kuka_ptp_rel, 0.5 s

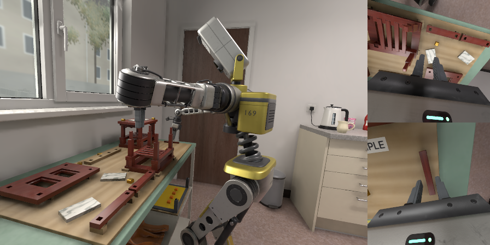R joints 77 27 -88 50 -95 70 -9, 616 -232 53, 15 9 -98, 52 -85 0, 32. L joints 93 87 -75 129 102 -104 69, 300 339 244, 0 0 -100, -42 91 0, 22. Torso joints 379. Base. Camera -289 789 357, 62 -78 -13, -78 -62 5

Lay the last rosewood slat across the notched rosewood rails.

R: PTP_REL {A1 -1.63, A2 -0.79, A3 -0.17, A4 -1.46, A5 -0.29, A6 -1.73, A7 -0.62}
L: PTP_REL {A1 0.02, A2 0.00, A3 0.02, A4 0.04, A5 0.02, A6 -0.02, A7 0.05}
